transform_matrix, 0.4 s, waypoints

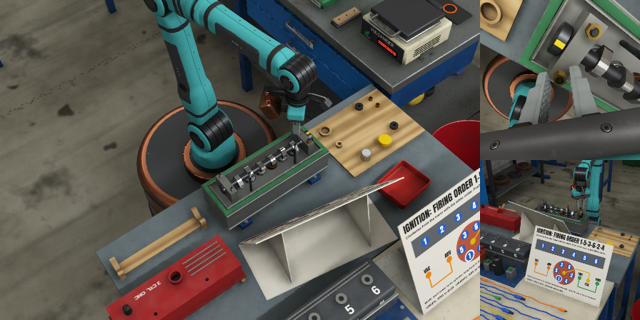R 491 57 165, 0 0 -100, 68 -73 0, 23. Camera 1324 -681 1553, -49 31 -81, 61 79 -7
matrix: 0.729 0.684 -0.001 0.491 0.684 -0.729 -0.001 0.057 -0.002 0.000 -1.000 0.165; gripper: 0.023

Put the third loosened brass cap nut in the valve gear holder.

matrix: 0.789 0.615 0.000 0.491 0.615 -0.789 -0.003 0.057 -0.002 0.003 -1.000 0.165; gripper: 0.000
